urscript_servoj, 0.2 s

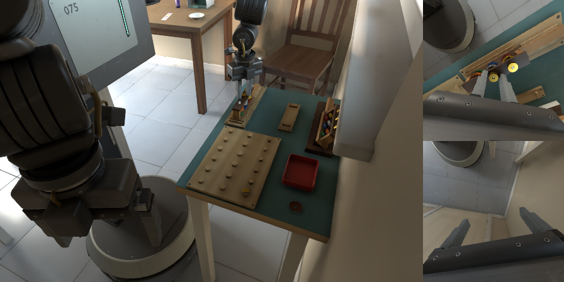R joints 132 46 -126 110 -77 24 -150, 480 -369 273, 0 0 -100, 88 47 0, 110. L joints 98 50 -118 132 -70 -11 130, 378 321 72, 0 0 -100, 63 78 0, 27. Torso joints 691. Camera 696 -455 588, -39 64 -66, 88 48 -5
servoj([2.2969, 0.8115, -2.2046, 1.9282, -1.3362, 0.4219, -2.6157]) # right
rq_move(0) # right
servoj([1.7178, 0.8787, -2.0681, 2.3037, -1.2172, -0.1847, 2.2628]) # left
rq_move(193) # left
set_torso([0.691])

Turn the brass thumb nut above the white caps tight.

servoj([1.7056, 0.8810, -2.0500, 2.3023, -1.2309, -0.1846, 2.7957]) # left
rq_move(228) # left
